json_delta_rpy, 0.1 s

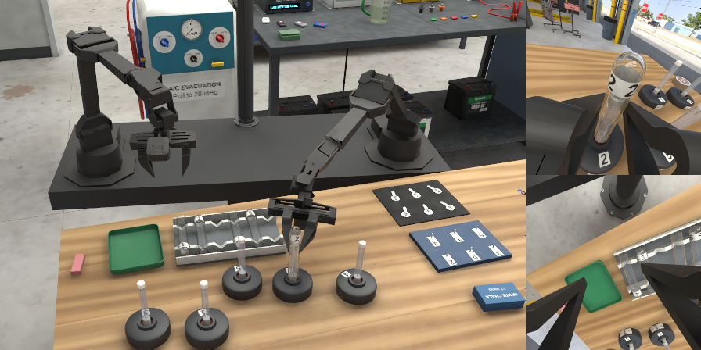R 384 -241 1013, -1 1 -100, 5 100 1, 66. L 636 31 971, 87 -31 -38, -33 -94 0, 22. Camera 1476 -138 1713, -83 10 -55, 11 99 1

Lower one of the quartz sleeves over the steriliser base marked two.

{"left": {"position": {"x": -0.2, "y": 0.4, "z": -1.4}, "rotation": {"roll": 0.0, "pitch": 0.0, "yaw": 0.2}, "grip": 0.25}}
